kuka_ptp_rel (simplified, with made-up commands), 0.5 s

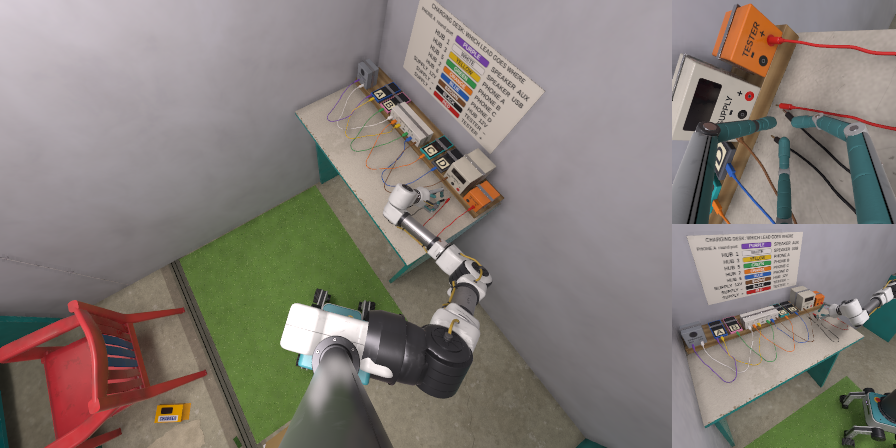R joints 44 29 -73 86 4 -98 -70, 664 -301 59, 45 -62 -64, -38 52 -77, 23, tips 0 -18 200, 15 9 199, -15 9 199. Torso joints 488. Base. Camera 30 0 1141, 35 9 -93, 24 -97 -1

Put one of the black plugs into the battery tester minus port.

PTP_REL {A1 -0.70, A2 -1.13, A3 -0.92, A4 -6.96, A5 -0.68, A6 6.09, A7 1.03}
GRIP(19.3)
SET_thumb({thumb_x 0.0, thumb_y 3.0, thumb_z 0.0})
SET_index({index_x -2.2, index_y -1.2, index_z -0.1})
SET_middle({middle_x 1.8, middle_y -1.8, middle_z 0.1})
